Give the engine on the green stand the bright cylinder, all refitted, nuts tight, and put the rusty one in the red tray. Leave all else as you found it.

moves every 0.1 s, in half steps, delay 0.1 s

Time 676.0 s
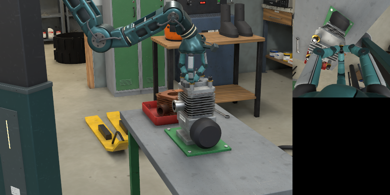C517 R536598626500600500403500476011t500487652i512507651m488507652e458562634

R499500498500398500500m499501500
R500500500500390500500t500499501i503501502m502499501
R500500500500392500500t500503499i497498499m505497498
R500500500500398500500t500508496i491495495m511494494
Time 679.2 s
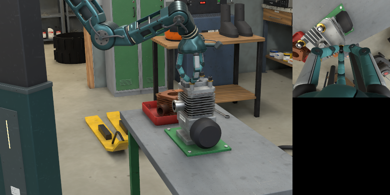C517 R536598626500600499435499424014t500485652i513508651m487508652e463558629

R500500500502436499500t500504497i493496496m508496495
R500500500500484500500t500510495i485491493m515491492
R500500500500542500500
R500498500500588500500t500507497i492495496m512493494
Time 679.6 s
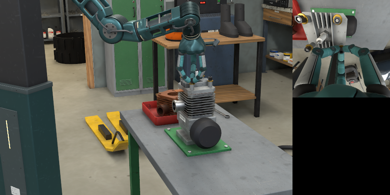C517 R536598626500600500477500403009t500487651i511506651m489506651e469553627

R500498500500606500500
R500500500500608500500t500506497i493496496m509495495
R500500500500608500500t500502499i497499499m503498498
R500500500499594498500t500499500i501500500m499500500
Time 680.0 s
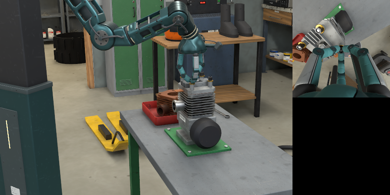C517 R536598626499600500418499443009t500487651i511506651m489506652e461560631

R501500502499518498500t500499500
R501500502500436500500t500498500i501501500m499501500
R500500500501398502500t500498500i501501500m498501500
R502500499500390500500t500501501i501501501m502499500
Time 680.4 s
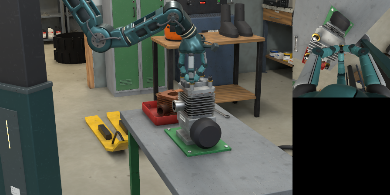C517 R536598626500600500410500456012t500486652i513507652m487507652e459561632

R502500499500390500500t500503501m504498500
R500500500502400499500t500504501m501500500
R500498500503438501500t500502498i496498498m504498497
R500500500501478502500t500506496i491495495m510494494
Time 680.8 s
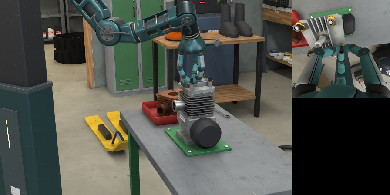C517 R536598626500600500469500405013t500487653i514508653m487507653e468554627

Rt500509494i486492492m515491491
Rt500508496i489494494m513493493
Rt500505497i492496496m510495495
hold
hold
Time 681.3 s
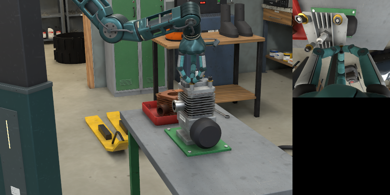C517 R536598626500600500479500402009t500488651i511506651m489507652e470552627

hold
R500498500500546500500
R500498500500592500500
R500498500499606498500t500506497m511494494
R500498500499608498500t500505498i493496497m509495496
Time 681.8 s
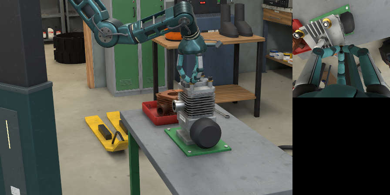C517 R536598626499600500439500421009t500488651i511506651m489507652e465556628

R498500501500608500500t500502500i498499499m503498499
R500500500500594500500t500499500i500500499m499500500
R500500500500516500500t500499500i501501500m499501500
R498500501500434500500t500498499i501501499m498501499
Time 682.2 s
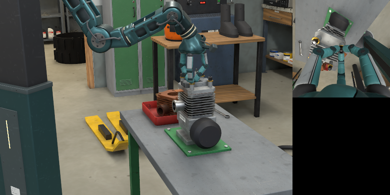C517 R536598626500600500403500478011t500487652i512507651m487507653e458562634

R500500500500398500500i501501500
R502500499500392500500t500498501i502501501m502499500
R500500500500392500500t500497501i502501501
R501500502502398499500m504498500
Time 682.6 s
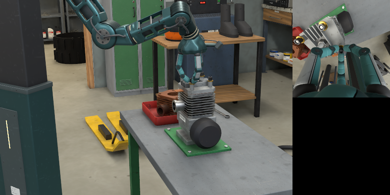C517 R536598626500600499443499418015t500484652i514508652m487508652e463558629

R501498502502438499500t500503499i496498498m504498498
R500498500500486500500t500508497i490494495m509495494
R499500498500542500500t500512495i486492492m514492491
R502500499500586500500t500508496
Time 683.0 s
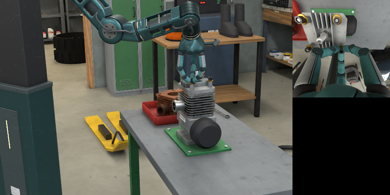C517 R536598626500600500472500404009t500487651i511506651m489506652e469553627

R500498500500606500500t500505497i491495495m510494493
R500498500500610500500t500504498i493496496m508495495
R500500500500608500500t500502500i498499499m503498499
R500498500499594498500t500499500i501500500m499500500
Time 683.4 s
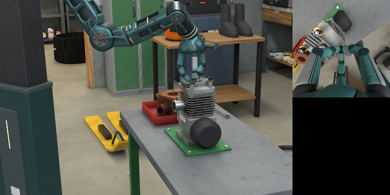C517 R536598626499600500412499452009t500487650i511506650m489506651e460560631

R501498502499518498500
R500500500500436500500t500499500i501500500m499500500
R500502500501398502500t500499500
R500500500500390500500t500497502i503502502m501499501
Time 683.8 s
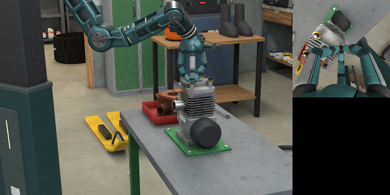C517 R536598626500600500415500448013t500486651i512507651m487507652e459561632

R500500500500390500500t500501500i498499499m505497498
R500500500500400500500t500506497i491495495m510494494
R503498501502438499500t500510495i486492492m514492491
R503498501503484501500i489493494
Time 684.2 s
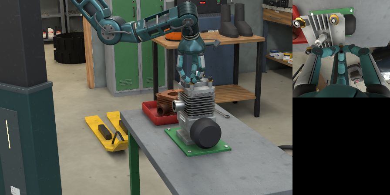C517 R536598626500600499474499403009t500487651i511506650m489506651e468554627

R502498499500542500500
R500498500498588501500
R501498502500608500500
R500498500499610498500t500505498i492496496m509495495
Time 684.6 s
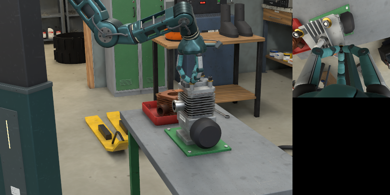C517 R536598626499600500439499421009t500487650i511506650m489506651e465556628

R500498500499608498500t500502499i497498498m503498498
R501498502499594498500t500499500i500500499m499500500
R501498502500516500500t500499500i501501500m499501500
R500500500500436500500
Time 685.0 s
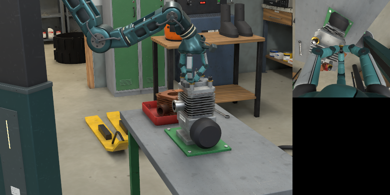C517 R536598626500600500403500478012t500486651i512507651m488507652e457562634

R499502498500398500500
R502500499500390500500t500499502i503502502m501500501
R502500499501392502500t500499500i500500501m502499499
R500500500501400502500t500504498i494496497m508496496
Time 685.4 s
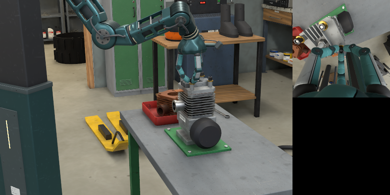C517 R536598626500600499444499417015t500485652i514508652m487508652e463558629

R500498500502438499500t500509495i487493493m513492492
R500498500502484499500t500509496i488493493m513493492
R500498500500542500500m513492493
R500498500498588501500
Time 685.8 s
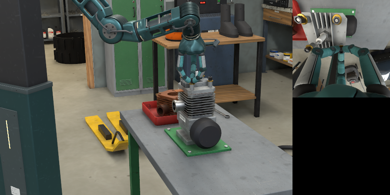C517 R536598626500600500472500404009t500487650i510506650m489506651e469553627

R500498500500606500500
R500500500499608498500t500506498i492496496m509494495
R501500502499608498500t500502499i497498499m503498498
R501498502500594500500t500499500i501500500m499500500
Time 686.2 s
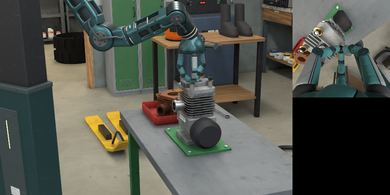C517 R536598626500600500412499452009t500487651i511506651m489506651e460560631

R501500502500516500500t500498500m499501500
R500500500500434500500i500500499
R500500500500398500500
R502500499500392500500t500500502i503501502m501499501
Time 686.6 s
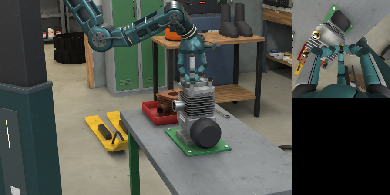C517 R536598626500600499415499447013t500485651i512507651m487507652e459561632

R502500499500392500500t500502502m499501501
R500500500503398501500t500499501i502501501m501500500
R500500500503436501500t500503497i495497497m506496496
R500500500500484500500t500509495i487492493m514492493
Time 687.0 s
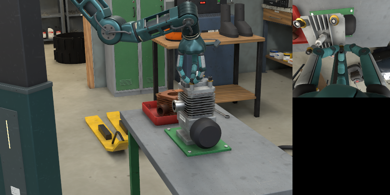C517 R536598626500600500475500403015t500485653i514508652m487508653e468554627

R500500500500542500500t500512495i484491492m517490491
R500498500500588500500t500507498i492495497m511494495
R500498500500606500500t500507497i492495496m512493494
R500500500500610500500t500506497i493496496m509494495
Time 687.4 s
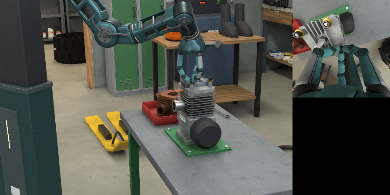C517 R536598626500600500439500421009t500487652i510506651m489506652e465556628

R500500500500610500500t500502499i497498498m503498498
R501500502499592498500t500499500i500500499m499500500
R501500502499516498500t500499500i501501500
R498500501500436500500t500498500i501501500m499501500
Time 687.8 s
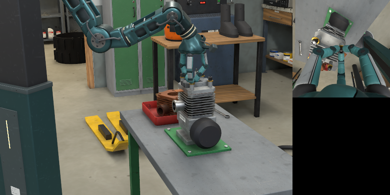C517 R536598626500600500403500477011t500486652i512507651m488507653e458562634

R500502500500398500500t500497500i501501500m498501500
R502500499500392500500t500499501i502501501m503498500
R502500499501390502500t500499501m505497500
R501498502501398502500m501499499
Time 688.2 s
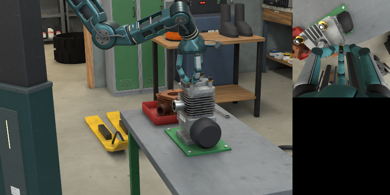C517 R536598626500600499443499418015t500484653i514508652m487507653e463558629

R501498502502438499500t500504498i495497498m506497496
R502500499502478499500t500509495i489494494m511493492
Rt500511494i486492492m515491490
hold
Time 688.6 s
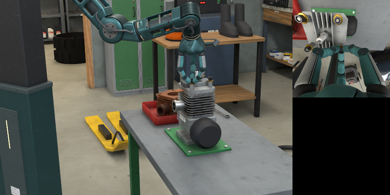C517 R536598626500600500479500402009t500487651i511506651m489506652e470553627

Rt500504498i493496496m510494495
hold
R500498500500508500500
R500498500498546501500t500505498m511494494
R500498500498588501500t500504498m510494494
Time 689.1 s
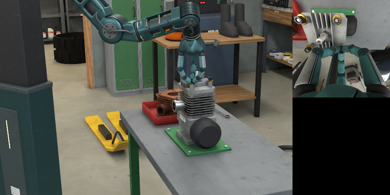C517 R536598626500600500472500404009t500487651i511506651m489506652e469553627

R500498500499606498500t500505498
R500498500499608498500t500504498i494497497m509495495
R500498500500608500500t500501500i498499499m503498499
R500498500499592498500t500499500i501500500m499500500
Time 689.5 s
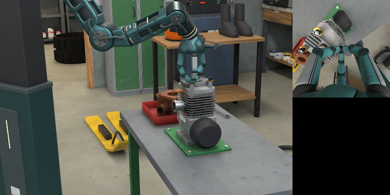C517 R536598626499600500412499452009t500487651i511506651m489506652e460560631

R500500500499516498500t500499500m499501500
R500500500500436500500t500498500i501501500m499501500
R500502500501398502500
R500500500501392502500t500501501i502501501m503498500
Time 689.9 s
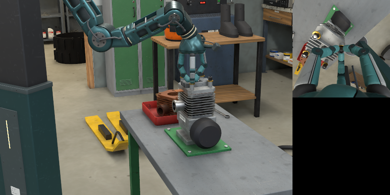C517 R536598626500600499415499447013t500485651i513507651m487508653e459561632

R500500500500392500500t500503501m501500500
R501500502502398499500t500499500i499500500m503498499
R500500500503438501500t500504497i493496497m508495495
R502498499500486500500t500508495i488493493m514492492
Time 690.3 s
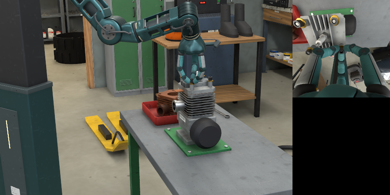C517 R536598626500600500475500403013t500485652i513508652m488507653e468554627

R500500500500542500500t500509496i487493493m515491491
R500498500500586500500t500504498i493496496m510494494
R500498500500606500500t500504498i492495496m511494494
R500498500499610498500i493496496m509495495
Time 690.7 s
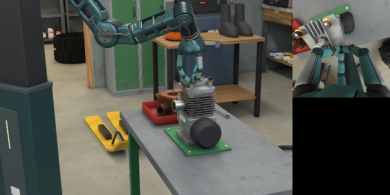C517 R536598626499600500439500421009t500487651i511506651m489506652e465556628

R500498500499610498500t500502499i498499498m503498498
R500498500500592500500t500499500i501500500m499500500
R500498500500516500500
R500500500500436500500t500498500i501501500m499501500
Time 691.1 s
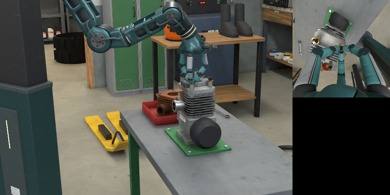C517 R536598626500600500403500477012t500486651i512507651m488507652e458562634

R500502500500398500500
R500500500500390500500t500500501i502501501m502499500
R500500500500392500500t500502502i502501502m501500500
R501500502503400501500t500499500i500500501m502499498
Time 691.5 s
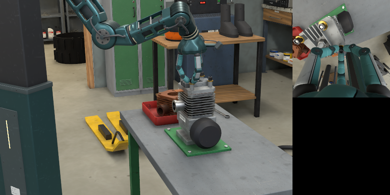C517 R536598626500600499444499417014t500485652i514508652m487507653e463558629

R500498500503438501500t500503498i493496497m508495496
R502498499500486500500t500507496i488493493m513493493
R502500499500542500500t500509495i488493492m514492491
R500500500500586500500t500506497i491495494m512493493
